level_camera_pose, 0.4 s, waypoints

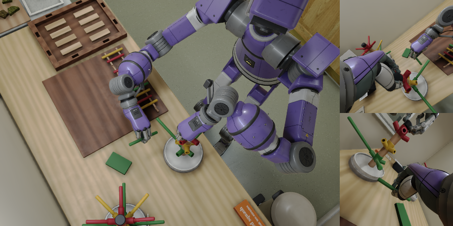R -28 1176 406, 7 90 -43, 55 -39 -74, 5, tips 15 37 124, 23 57 125, 7 57 125, -10 42 57. L 129 1004 370, 12 99 11, 87 -16 47, 23, tips 16 -24 124, 24 -61 124, 7 -63 125, -10 -43 55. Base. Camera 1266, 6 92 40, 100 -6 0
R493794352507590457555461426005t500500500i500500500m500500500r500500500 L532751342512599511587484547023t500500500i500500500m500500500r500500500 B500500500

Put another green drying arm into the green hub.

R506789330510585448566456439000t504526489i498488496m498487493r500501499 L532752342513598511586483547008t503470490i498509497m499511496
